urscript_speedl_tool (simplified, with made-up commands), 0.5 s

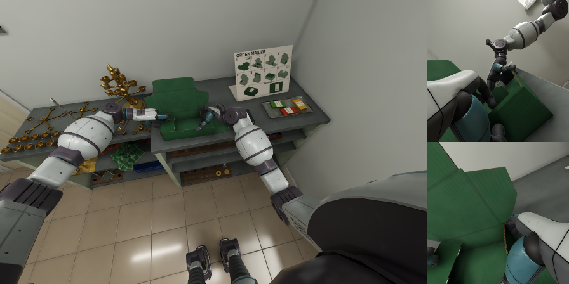R -90 636 578, -82 54 -17, -5 22 97, 119, tips 26 -26 143, 29 150 137, 5 153 138. L -288 634 561, 46 84 29, -86 50 -7, 19, tips 24 -31 133, 25 -85 135, 8 -54 92. Base. Camera 694, 0 83 56, 100 0 0

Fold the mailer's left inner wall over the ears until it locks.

right: speedl(in_tool([0.000, 0.000, 0.000, 0.00, 0.00, 0.00]), a=5)
right: rq_move(0)
right: set_thumb([-0.003, -0.005, -0.002])
right: set_index([0.000, 0.000, 0.000])
right: set_middle([0.002, 0.000, 0.002])
left: speedl(in_tool([0.004, 0.003, 0.008, -0.63, -0.16, -0.03]), a=5)
left: rq_move(221)
left: set_thumb([0.000, 0.000, 0.000])
left: set_index([-0.002, -0.001, 0.002])
left: set_middle([0.000, 0.001, 0.003])
set_base([0.000, 0.000, 0.000])
